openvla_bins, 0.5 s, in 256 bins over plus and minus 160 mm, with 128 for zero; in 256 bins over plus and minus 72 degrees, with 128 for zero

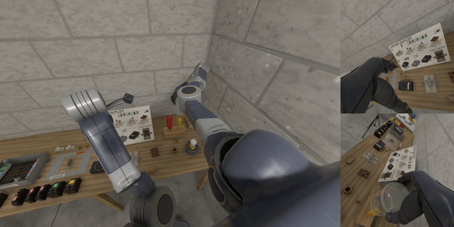R 70 -78 772, 0 74 67, -99 8 -9, 67, tips 15 6 125, 24 88 125, 6 88 125, -10 43 56, -22 41 51. L -248 67 473, 0 75 67, 59 54 -60, 96, tips 15 12 123, 21 -106 124, 4 -106 125, -13 -107 122, -28 -104 102. Base. Camera 835, 0 -74 -67

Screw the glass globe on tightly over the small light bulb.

128 128 125 128 128 128 139 128 128 128 128 128 128 128 128 128 128 128 128 128 128 128 128 129 124 128 128 128 255 128 128 128 128 128 128 128 128 128 128 128 128 128 128 128 128 128 128
